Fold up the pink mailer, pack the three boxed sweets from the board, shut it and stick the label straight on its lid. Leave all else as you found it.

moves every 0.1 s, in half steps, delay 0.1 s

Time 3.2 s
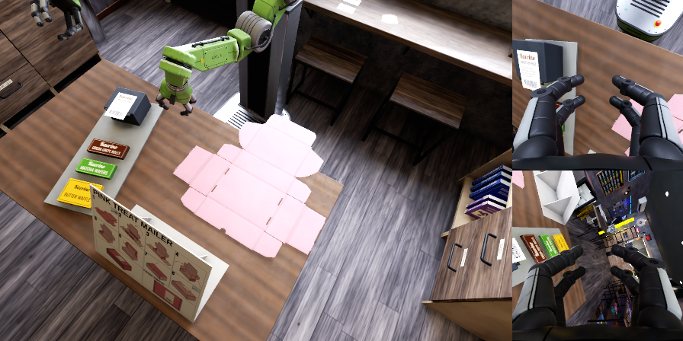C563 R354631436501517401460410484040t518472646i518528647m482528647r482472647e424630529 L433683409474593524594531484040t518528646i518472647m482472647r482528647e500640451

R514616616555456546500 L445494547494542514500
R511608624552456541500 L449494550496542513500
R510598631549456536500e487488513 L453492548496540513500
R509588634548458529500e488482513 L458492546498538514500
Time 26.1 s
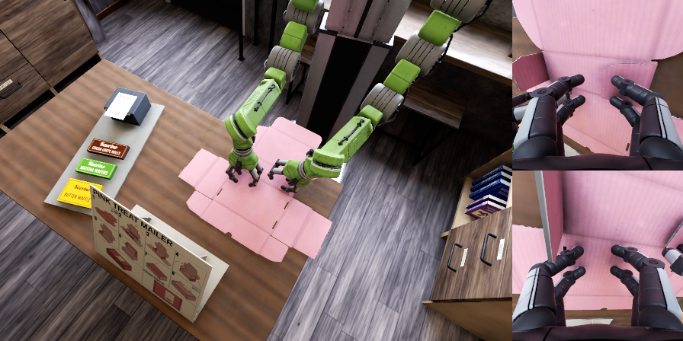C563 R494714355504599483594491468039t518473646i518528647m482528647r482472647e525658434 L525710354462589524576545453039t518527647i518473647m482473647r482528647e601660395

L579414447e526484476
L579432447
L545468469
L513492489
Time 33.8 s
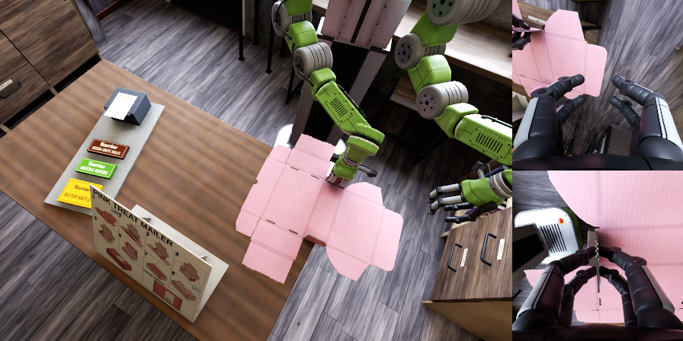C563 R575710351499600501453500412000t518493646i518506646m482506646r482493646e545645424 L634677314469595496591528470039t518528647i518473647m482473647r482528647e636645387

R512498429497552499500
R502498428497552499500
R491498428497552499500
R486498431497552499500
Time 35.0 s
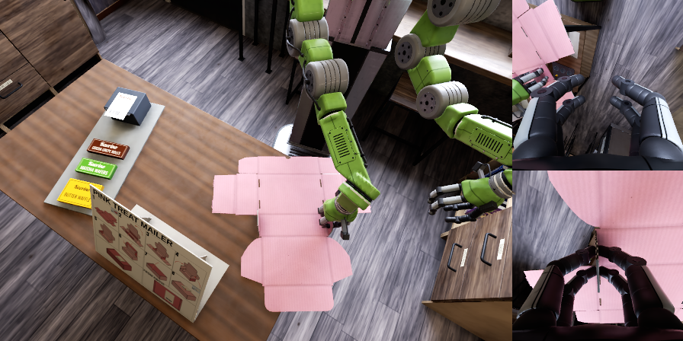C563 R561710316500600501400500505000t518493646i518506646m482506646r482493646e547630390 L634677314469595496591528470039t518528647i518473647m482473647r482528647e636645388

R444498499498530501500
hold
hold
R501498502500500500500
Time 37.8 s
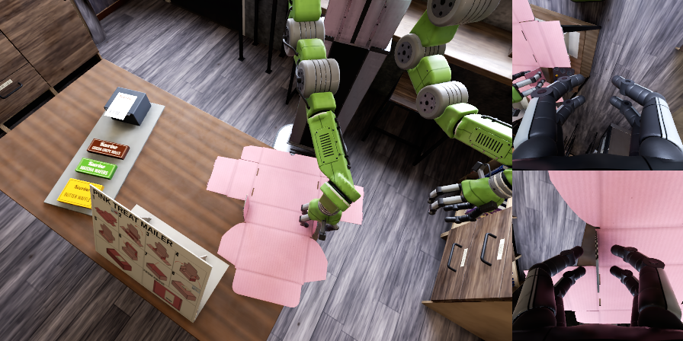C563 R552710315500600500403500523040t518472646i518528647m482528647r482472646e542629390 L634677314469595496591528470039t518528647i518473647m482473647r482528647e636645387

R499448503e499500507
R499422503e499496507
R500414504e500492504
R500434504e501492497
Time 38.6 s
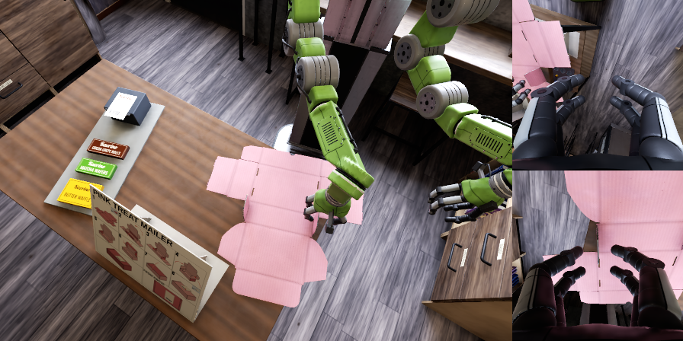C563 R552692315500600500403500523040t518472646i518528647m482528647r482472646e542629392 L634677314469595496591528470039t518528647i518473647m482473647r482528647e636645387

R479500526495464498500 L482506513503500501500
R462504550488426495500 L465516524504502503500e487502520
R453508562485408492500e467566577 L455522531504502504500e483500524
R453506562487406491500e468560570 L453520530504502504500e485500523
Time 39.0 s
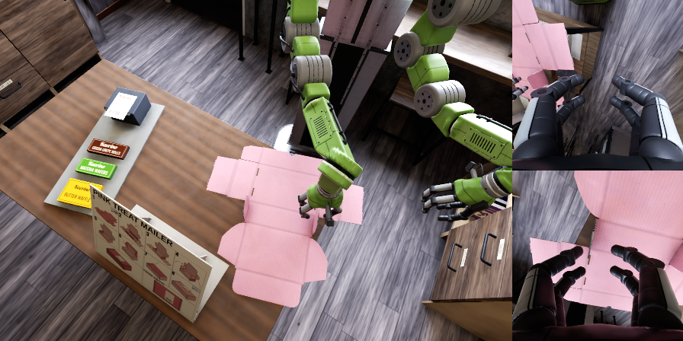C563 R547693320503600495401503490040t518472646i518528647m482528647r482472646e539633399 L629680317468595498590530470039t518528647i518473647m482473647r482528647e634645390

R454508559487406493500 L454524528506502504500e487502522
R454508556487406493500 L456524524506502504500e487502520
R454510556487406493500 L459524525506502504500e487502520
R455508558487406493500 L457522526504502504500e488502521
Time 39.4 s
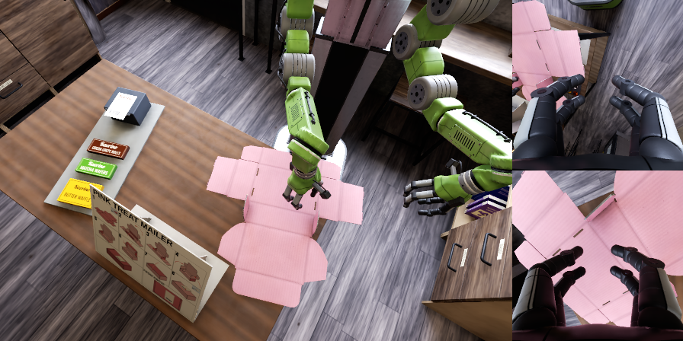C563 R538694332514599491429503430040t518472646i518528647m482528647r482472646e533644413 L619685322465594502589534470039t518528647i518473647m482473647r482528647e631645395

R455506558481406494500 L456522529504502504500
R454506559476408496500 L456522529506502504500
R454508559473410500500 L456522529507502505500
R454508559470412502500 L455524527505502506500
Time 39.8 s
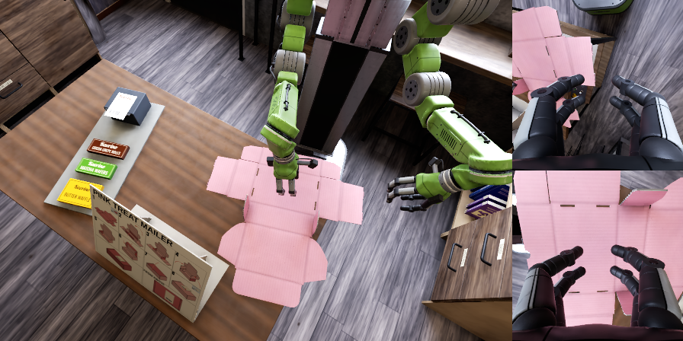C563 R529696344524596488487491401040t518472646i518528647m482528647r482472646e528651424 L610689328463593506588537470039t518528647i518473647m482473647r482528647e629647399

R455510558469412500500 L457524526504502504500
R457510557469412500500 L457522526506500504500
R454508556467410501500 L457522526506500504500
R454508556467410501500e490524525 L457524526504502504500e495504507
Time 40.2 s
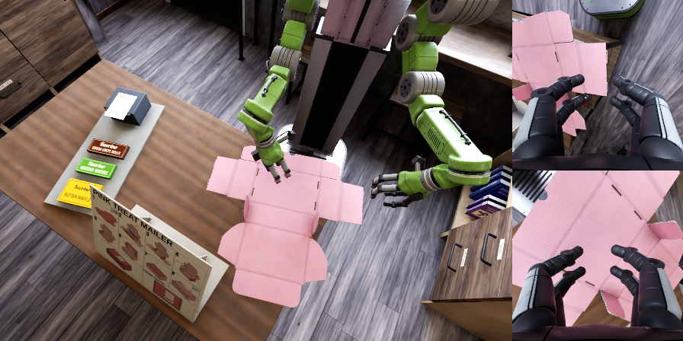C563 R520697355533593484547469418040t518472646i518528647m482528647r482472646e526657434 L601694333460591511586541471039t518528647i518473647m482473647r482528647e627649402

R454508556467412501500 L457522526504502504500
R459506552469418500500 L462520526504502504500
R474504533480446501500 L475512517
hold
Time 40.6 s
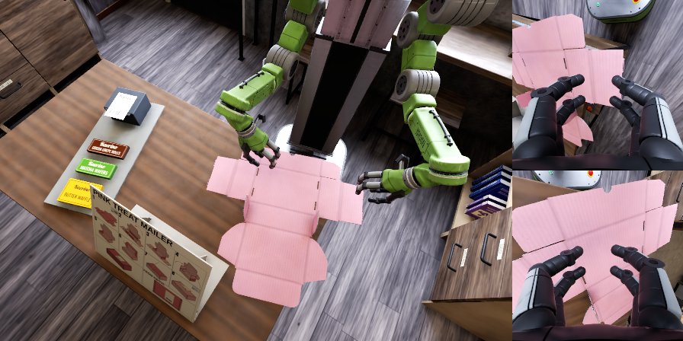C563 R511699366543589484583455467040t518472646i518528647m482528647r482472646e524661439 L592699338458590514585544471039t518528647i518473647m482473647r482528647e626650405

L501500502501500502500
R503498501
R501498502
R501498502500500500500
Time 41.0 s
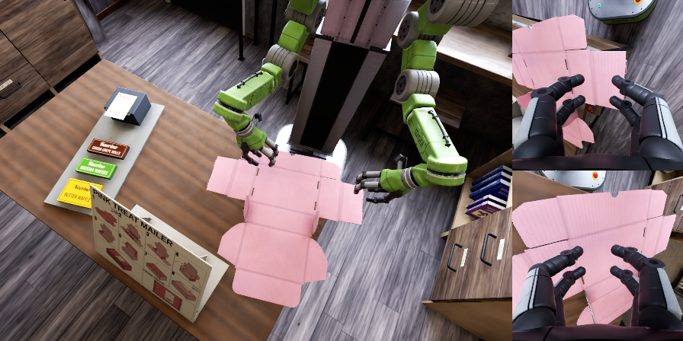C563 R510699366543589485584455471040t518472646i518528647m482528647r482472646e524661439 L592700338457589515585545471039t518528647i518473647m482473647r482528647e625651406

hold
hold
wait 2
B498496502
B493486506
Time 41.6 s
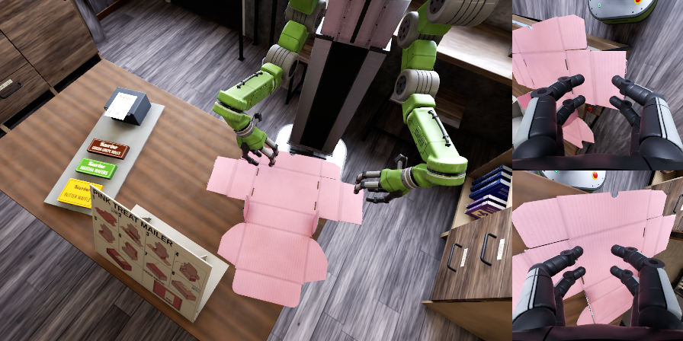C563 R510699366543589485584455471040t518472646i518528647m482528647r482472646e524660439 L592699338457589515585545471039t518528647i518473647m482473647r482528647e625651406

B486472513
B480459519
B476451522
R495500507 B475449523
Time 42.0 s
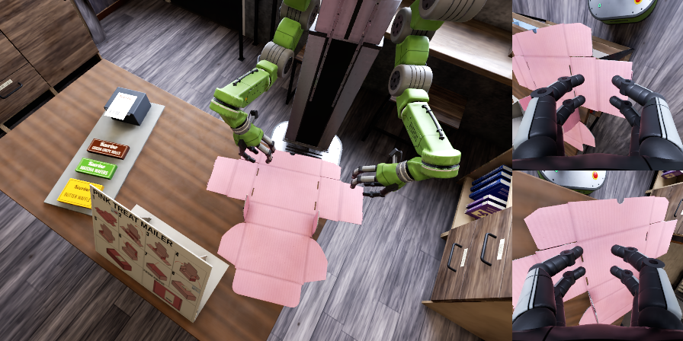C563 R506699371543590487586455474040t518472646i518528647m482528647r482472646e517660445 L589700346457589514585546474039t518528647i518473647m482473647r482528647e619651415

B477453521
B482463517
B489477511
hold
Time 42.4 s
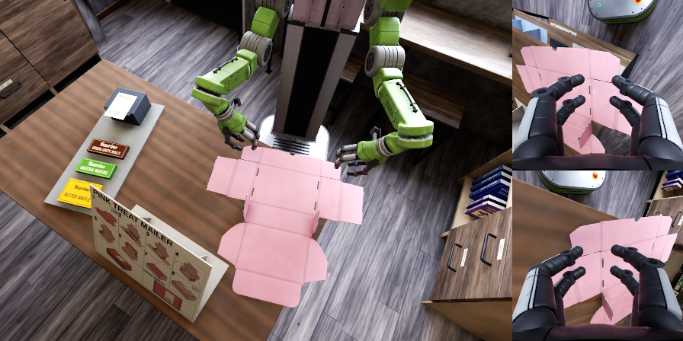C563 R494699383544589489586454479040t518472646i518528647m482528647r482472646e502661455 L578699363457590510587544479039t518528647i518473647m482473647r482528647e606651432

hold
hold
hold
hold
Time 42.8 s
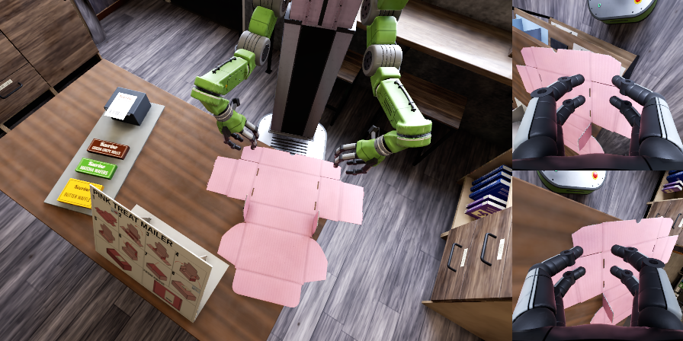C563 R495699382544589490587455480040t518472646i518528647m482528647r482472646e500661456 L579700363456589511587545480039t518528647i518473647m482473647r482528647e605651433

hold
hold
hold
hold
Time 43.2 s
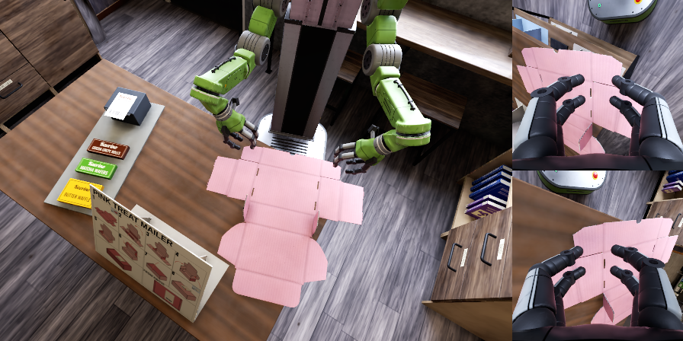C563 R494699383544589490587455480040t518472646i518528647m482528647r482472646e500661457 L578699363456589510587545480039t518528647i518473647m482473647r482528647e605651434

R503498501
R501500502 L501500502
R496522504 L504520504
R492552506 L509550504
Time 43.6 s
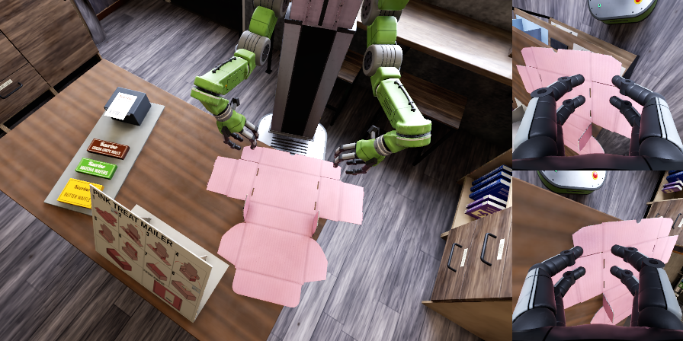C563 R494699383544589490587455480040t518472646i518528647m482528647r482472646e500661457 L578700363456589510587545480039t518528647i518473647m482473647r482528647e605651433

R495560507 L511558504
R499544503 L505544502
R501530502 L501532502
R501526502 L501526502
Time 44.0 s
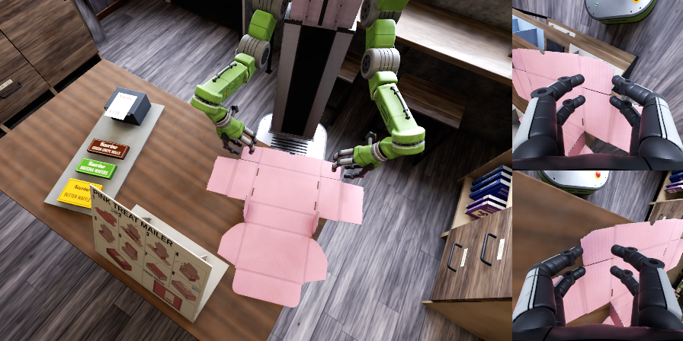C563 R493709383544589490587455480040t518472646i518528647m482528647r482472646e500665457 L580709363456589511587545480039t518528647i518473647m482473647r482528647e605655434

R499518503 L501516502
R501508502 L501508502
hold
Rt500500501
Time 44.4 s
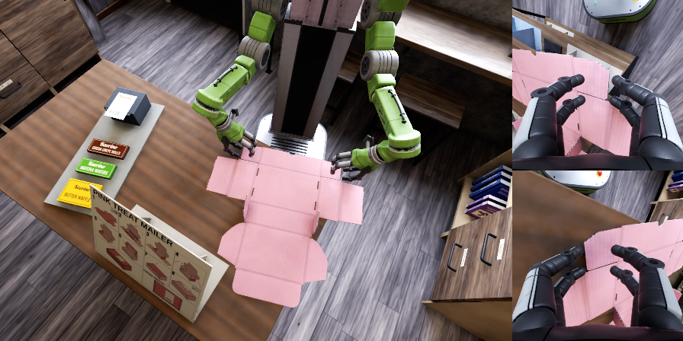C563 R493713383544589490587455480039t518472646i518528647m482528647r482472646e501667458 L580714363456589510587545480039t518528647i518473647m482473647r482528647e605657434

hold
R507500501 L493498504
R513500500 L486498507
R517500498t501499500 L481498507
R517500498 L483498506
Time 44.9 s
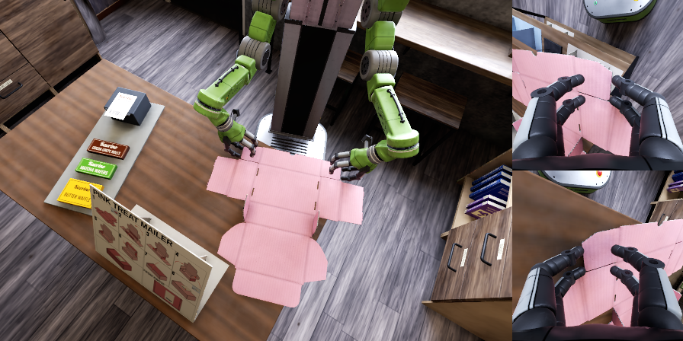C563 R494713383544589490587455480039t518473647i518528647m482528647r482472646e501667458 L578714364456589510587545480039t518528647i518473647m482473647r482528647e605657435

R515498499 L487496504
R513496498 L491494504r500496499
R511492499t500501500r500505500 L493490504r500494499
R509486500t500503499i500497499m500497499r500504499 L493484504t500496499r500492498
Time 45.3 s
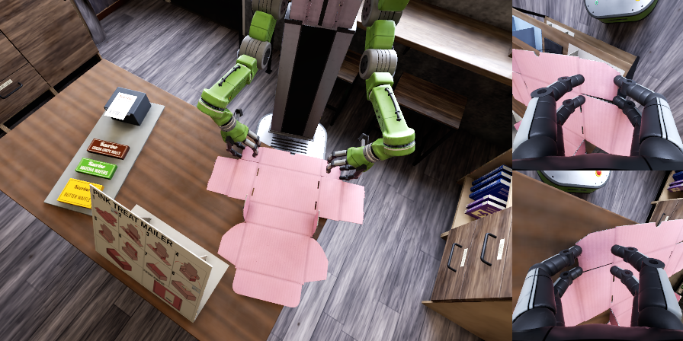C563 R496713383543590490587456479042t519469647i518528647m482528647r482467647e502667458 L576713364457590510587544480042t518531647i518473647m482473647r482534648e604657435

R509480500t499509498i500490498m500491498r500512498 L491480504r500490498
R511476499 L491478504t500494499r500488498
R513476498r500512498 L488476504500500504500t500493499r500487498
R516476496i500498499 L485476505t500492499r500485498
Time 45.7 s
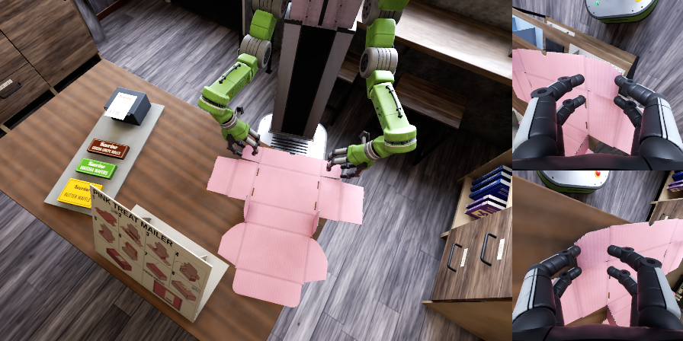C563 R497709383543590490588456479036t519469647i518520645m482521645r482466647e502665458 L576709365457590510588544480043t518532647i518473647m482473647r482535647e604655436

R519476497 L480476505r500484497
R521478496 L479478506t500491499r500483497
R508490498 L493490504r500482497
R488504504t500506499i500501500r500509499 L511506499t500492499r500483497
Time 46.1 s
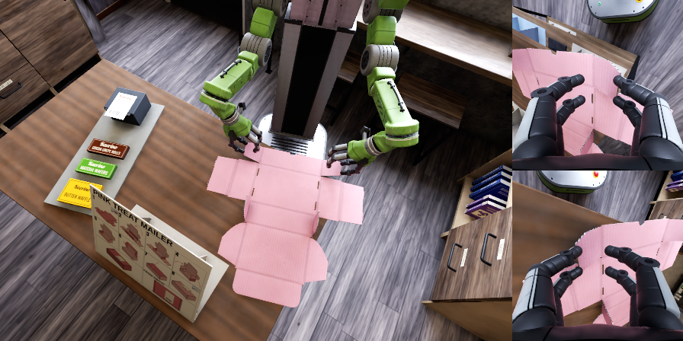C563 R499704382542590490588457479031t518471646i518518644m482519645r482467646e502663458 L574703365457590509588544480041t518529647i518473647m482473647r482533647e604653436

R472514507t500503500i500503501m500502501r500505500 L524516495t501496499r500485497
R466512508t500498501i500508502m500508502r500500501 L532514493t500501500
R475506508t500496501i500509502m500509502r500498501 L527506496t500505501r500506502
R489500505 Lt500505501r500511503
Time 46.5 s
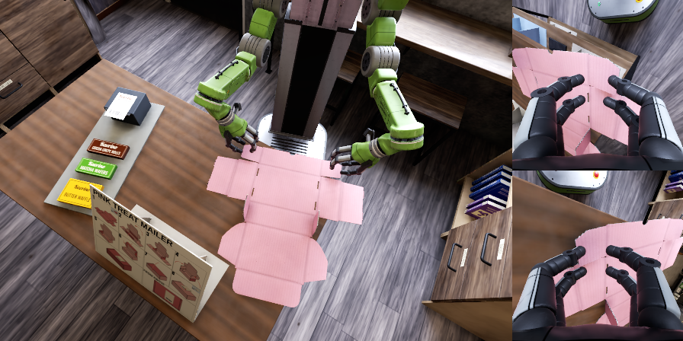C563 R495705383544589490587455479030t518475646i518521645m482522646r482474646e501663457 L578705364456589510587545480034t519523646i518473647m482473647r482516644e605653435

Rm500503500 L504498503
Lr500506501
Lt500501500
R530496496503500510500 L500510500
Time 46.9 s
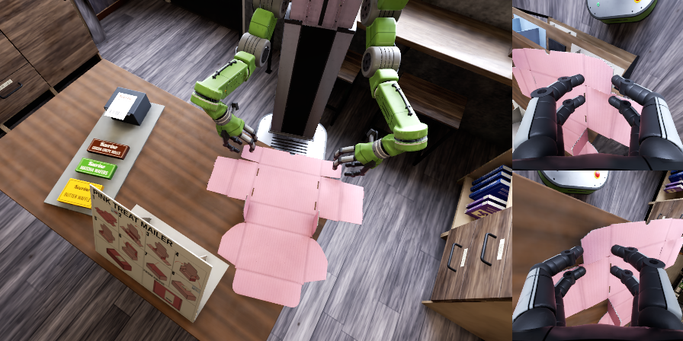C563 R493705384544589490587455480039t518472647i518528647m482528647r482473647e500663457 L580705364455589510587546480039t519527647i518473647m482473647r482527647e605653434

R569492490504500522500 L501524502
R595494484506498530500 L502534504
R603500482507500532500e527508491 L504536503e501508502
R592522483507500532500e514506493 L503526501e500514500
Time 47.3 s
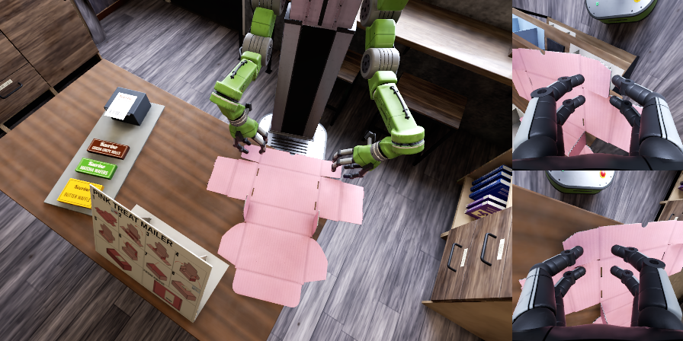C563 R504705381532595493592468479040t518472647i518528647m482528646r482472647e504663459 L579710364456589510587546480039t519528647i518473647m482473647r482528647e605655434

R573544486507500532500 L501510502499500498500
R546554493504500522500 L488500504
R519550497 L477498507
R501534502 L471498510
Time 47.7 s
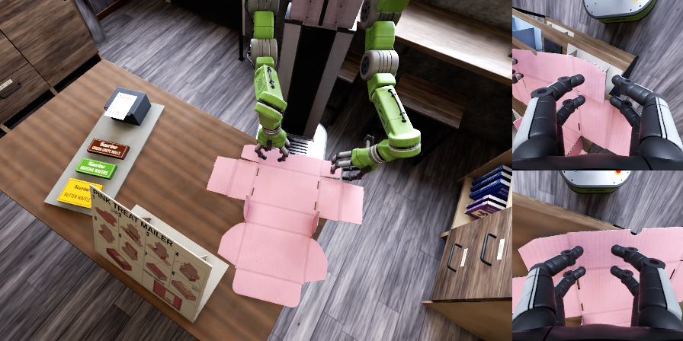C563 R520713379510599498597490478040t518472647i518528647m482528646r482472647e509665456 L579713364456589510587545480039t519528647i518473647m482473647r482528647e605657435

R497514504499500498500 L470496511
Rr500498501 L473494509
L476488505
Rt500497501r500497501 L479478504
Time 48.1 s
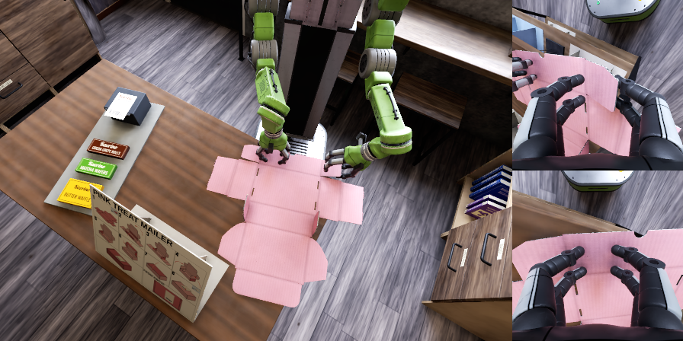C563 R520715378509600497597491478038t518474646i518528647m482528646r482474646e509666455 L573713366456589510587545480040t519528647i518473647m482473647r482528647e604657436

Rr500496501 L479468504
Rt500496502 L474464506
Rr500496502 L470464508
L462470510t499499500
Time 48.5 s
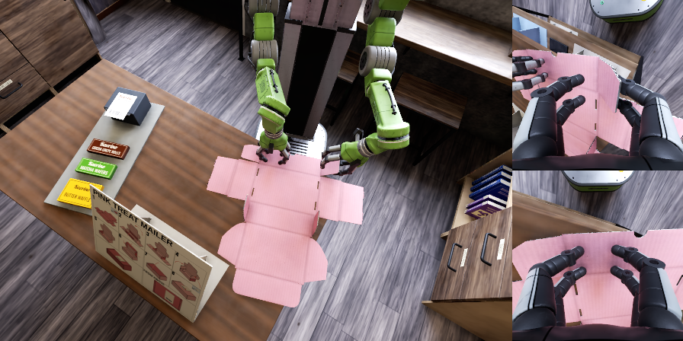C563 R520715378508600497597491478038t518474646i518528647m482528646r482474646e509666455 L569707366456589510587545480040t519529647i518473647m482473647r482529647e603655437

R498514505t500496502r500495502 L456478511
L450486512t500498499r500499499
Rt500495502 L448496513t500498499r500498499
L450508512
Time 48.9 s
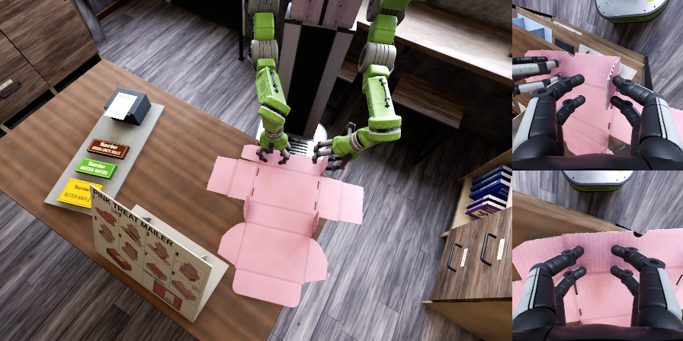C563 R520715378508600497597491478039t518473646i518528647m482528646r482473646e509666455 L560702368456589510587545480040t518529647i518473647m482473647r482529647e602653437

Rr500495501 L453518513
L464526509
Rr500494501 L482532504t500500501
Rt500495502 L492532502t500501501
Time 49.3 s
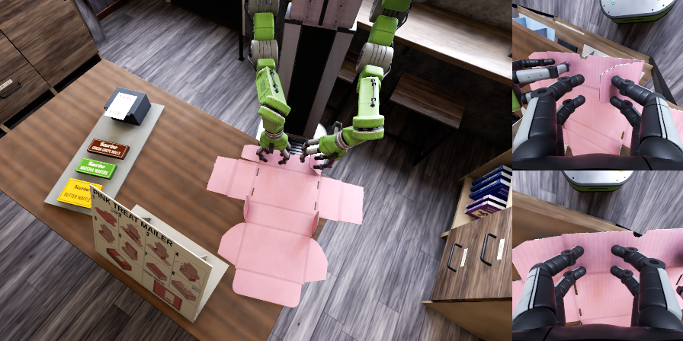C563 R520715378508600497597491478039t518473647i518528647m482528646r482473647e509666455 L551706371456589510587545480039t518527646i518473647m482473647r482528646e600655438

L496528502
L500522500
R496514506 L503518501r500501501
R482488509498500487500t500494501 L502512499t501502500
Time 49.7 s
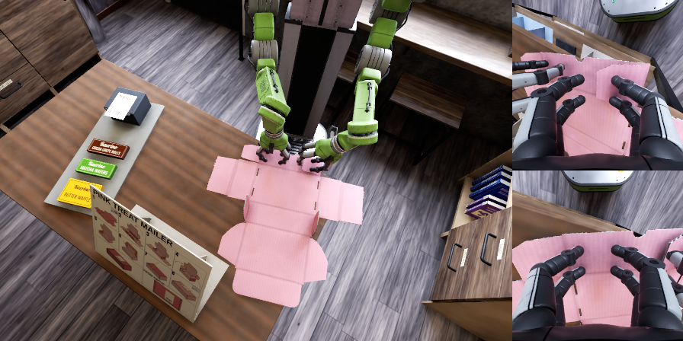C563 R520715378508600497597491478039t518473647i518528647m482528646r482472647e509666455 L550711371456589510587545480038t518527647i518473647m482473647r482527646e600657438

R462450513494500474500
R429438515492500466500t500498500r500499500 Lt500505501
R401458521492500466500t500503499r500503499 Lt500506502r500504501
R391492523492500466500t500504499r500504499 Lt500507502r500504501
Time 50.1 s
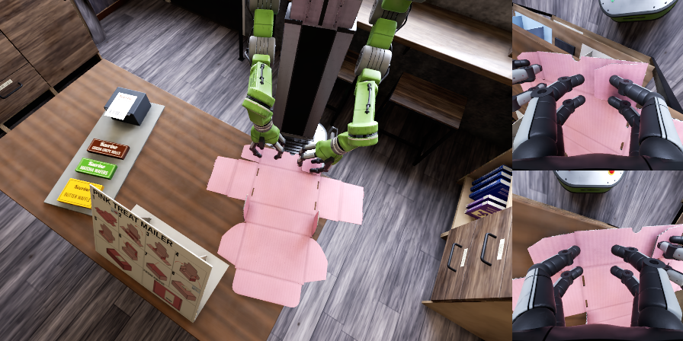C563 R513707380522597494595477478044t518468648i518528647m482528646r482468647e507664458 L551712370456589510587545480036t519524645i518473647m482473647r482525646e600657438

R397516522492500466500 Lt500507502r500505501
R429520515495500476500 Lt499508502
R470510506t500501500 Lr500505501
Lt499508502r500505501
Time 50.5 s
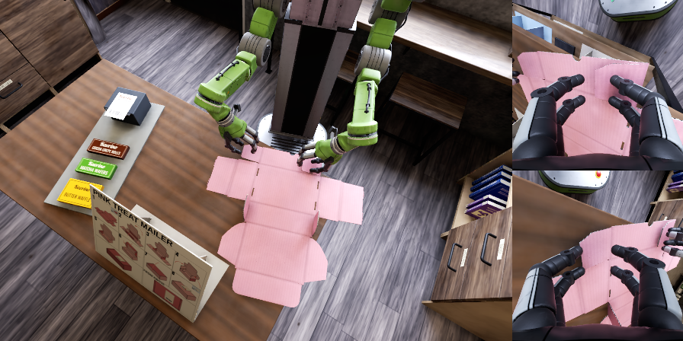C563 R494708384544589490587455480041t518471647i518528647m482528646r482471647e501663458 L550712370457590510587545480037t519525646i518473647m482473647r482526646e600657438

Lt499509502r500505501
hold
R500500500 Lr500506501
Lt499510502
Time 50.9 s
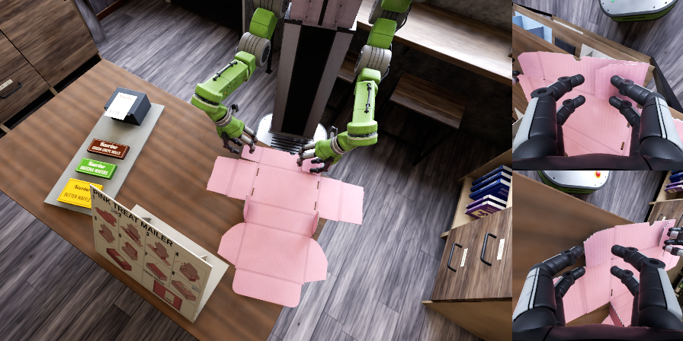C563 R493708384544589490587455480040t518472647i518528647m482528646r482471646e501663458 L550712370456589510587545480037t519526646i518473647m482473647r482527646e600657438

R499502498
hold
Lt499510503r500506502
hold
Lt499511503
R502506499 Lt499511502
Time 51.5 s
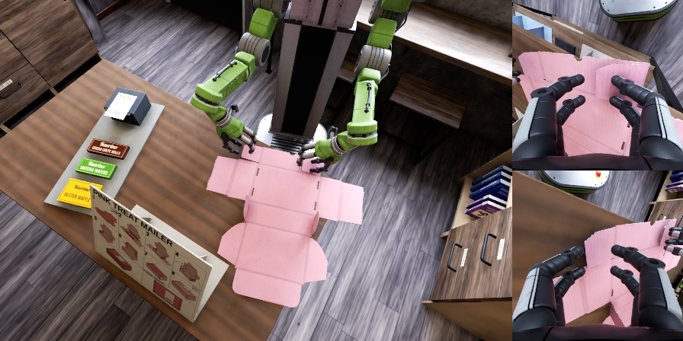C563 R493709384544589489587455480040t518472647i518528647m482528646r482471646e501664458 L550711370456589510587545480038t518527647i518473647m482473647r482528647e600657438

R502522499
R504532498 Lr500506501
R515522495
R525506492
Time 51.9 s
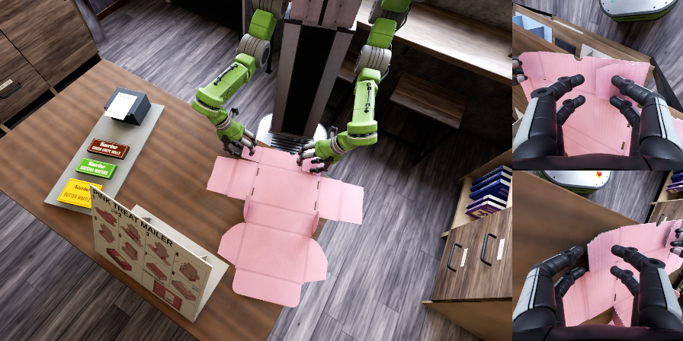C563 R493713384544589490587455480040t518472647i518528647m482528646r482471646e501665458 L550711370456589510587545480039t518527647i518473647m482473647r482528647e600657438

R532500493 Lt500511501
R530496494
R526492494 Lt500512501
R523484493
